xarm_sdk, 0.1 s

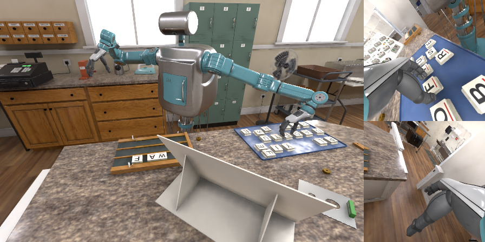R 421 -342 314, 0 0 -100, 100 0 0, 96, tips 15 -12 123, 21 106 124, 4 106 125. L -75 661 36, 2 -2 -100, -81 58 -2, 51, tips 15 -14 124, 21 -80 125, 4 -81 126. Base. Camera 908 709 542, -68 -56 -48, -63 77 -1
right.set_servo_cartesian([420.7, -342.3, 314.3, 179.8, 0.0, 90.0])
right.set_gripper_position(850)
right.move_thumb(15.0, -12.0, 123.1)
right.move_index(21.2, 105.6, 124.3)
right.move_middle(4.1, 106.3, 125.3)
left.set_servo_cartesian([-75.2, 661.0, 36.3, -178.6, -0.1, -125.5])
left.set_gripper_position(455)
left.move_thumb(15.1, -13.8, 124.5)
left.move_index(20.9, -79.7, 125.3)
left.move_middle(3.9, -80.6, 125.8)
base.move(0.0, 0.0, 0.0)

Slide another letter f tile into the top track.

left.set_servo_cartesian([-74.8, 661.4, 22.9, -178.7, -0.1, -125.5])
left.set_gripper_position(392)
left.move_thumb(15.1, -17.8, 124.5)
left.move_index(20.9, -75.7, 125.3)
left.move_middle(3.9, -75.6, 124.8)
base.move(0.1, 0.1, 0.0)
